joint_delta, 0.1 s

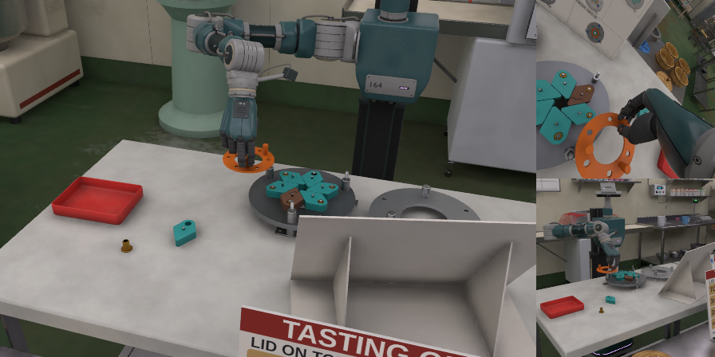R joints 102 69 -92 109 82 -72 29, 525 -264 135, -15 -4 -99, 97 20 -15, 5, tips 15 37 124, 24 56 126, 6 57 125, -10 42 56, -22 42 51. Torso joints 629. Base. Camera 1511 37 718, -83 -21 -52, -26 97 2

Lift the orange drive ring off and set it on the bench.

R490549488464515527413495t501511496i499495498m500494498r500500500l500500500 B500500500
